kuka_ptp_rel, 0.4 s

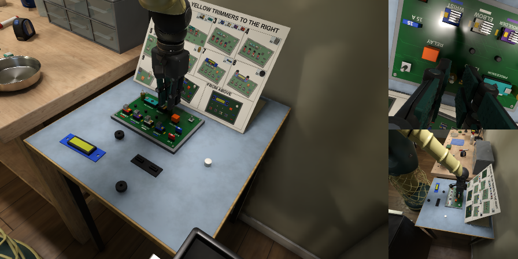R joints 132 8 18 94 -28 -44 10, 799 -133 69, 0 -1 -100, -31 95 0, 18. Torso joints 555. Base. Camera 474 -584 494, 50 52 -70, 77 -63 9

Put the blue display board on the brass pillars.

PTP_REL {A1 4.20, A2 3.89, A3 3.38, A4 10.39, A5 -8.74, A6 2.30, A7 -14.63}
GRIP(41.1)
